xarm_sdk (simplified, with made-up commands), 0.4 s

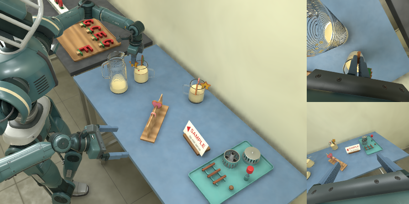R 461 -270 290, 82 39 -43, 44 -90 1, 110. L 428 385 123, -12 2 -99, 20 98 0, 6. Base. Camera 626 -911 1176, -5 69 -72, 100 7 0
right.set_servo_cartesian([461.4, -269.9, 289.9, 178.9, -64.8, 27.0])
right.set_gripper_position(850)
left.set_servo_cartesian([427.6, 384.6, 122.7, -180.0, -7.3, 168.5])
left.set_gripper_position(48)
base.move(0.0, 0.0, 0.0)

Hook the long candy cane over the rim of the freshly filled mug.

right.set_servo_cartesian([461.2, -269.9, 290.0, 178.9, -64.8, 27.0])
left.set_servo_cartesian([427.3, 384.6, 123.9, -180.0, -7.3, 168.5])
left.set_gripper_position(185)
base.move(-0.1, -0.1, 0.0)
